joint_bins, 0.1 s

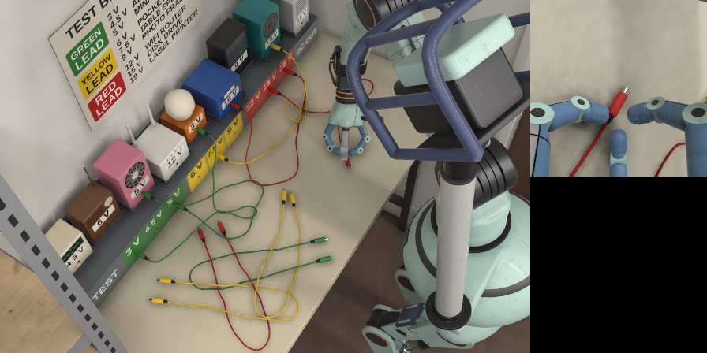R joints 28 45 111 -151 -52 71, 316 -91 14, -26 51 -82, 60 75 28, 22, tips 0 -19 132, 16 9 132, -17 9 132. Torso joints 287. Base. Camera -164 806 1541, 34 -41 -84, -83 -55 -7

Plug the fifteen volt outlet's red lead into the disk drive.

128 129 127 128 129 128 40 128 128 128 128 128 128 128 128 128 128 128 128 128
